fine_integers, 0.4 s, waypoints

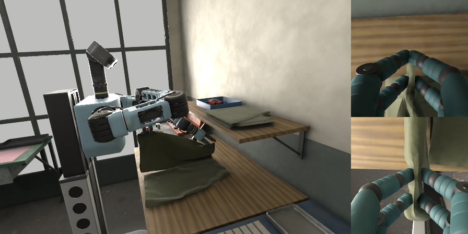R 247 98 253, 0 11 -99, 0 -99 -11, 1, tips 18 0 130, 19 17 130, -19 16 130, -19 -2 130. L 629 71 130, 76 -8 -64, -9 -100 0, 0, tips 19 4 131, 19 -5 133, -19 -6 132, -19 10 131. Base. Camera 161 -908 589, 24 94 -25, 96 -27 -8
24683,9820,25264,-30357,2,-49,78,1792,6,12990,1857,1704,12998,-1857,1568,13003,-1857,-152,13040,62854,7085,12953,28039,-1300,13103,0,1851,428,13146,1857,-503,13276,-1857,-632,13208,-1857,998,13120,0,0,0

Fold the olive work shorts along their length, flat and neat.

24470,9049,23464,-30440,6,16,0,1815,1960,11722,1857,-1346,11341,-1857,-1468,11321,-1857,2786,10863,62940,6646,12353,28035,-1307,13115,61,1851,-1941,11665,1857,3148,10678,-1857,2797,10740,-1857,-2301,11017,4,-5,-1
